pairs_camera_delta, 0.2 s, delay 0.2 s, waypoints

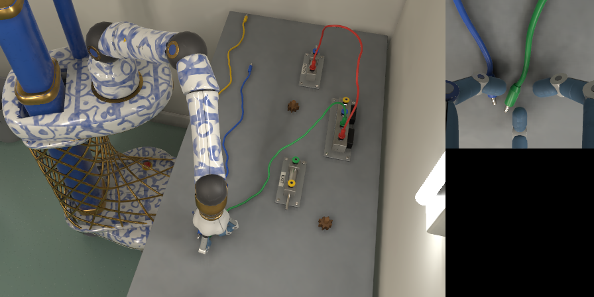R -30 234 1261, -2 56 82, 65 63 -42, 34, tips 0 -26 135, 21 12 133, -21 12 132. Base. Camera 1174, 0 -58 -82

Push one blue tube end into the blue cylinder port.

position x=-1 y=-15 z=-21 rotation rx=-0.6 ry=+0.1 rz=-0.6 grip=+1 thumb thumb_x=+0 thumb_y=+0 thumb_z=-1 index index_x=-1 index_y=+0 index_z=+0 middle middle_x=+0 middle_y=+0 middle_z=+0 | base forward=+0 left=+0 turn_left=+0.0
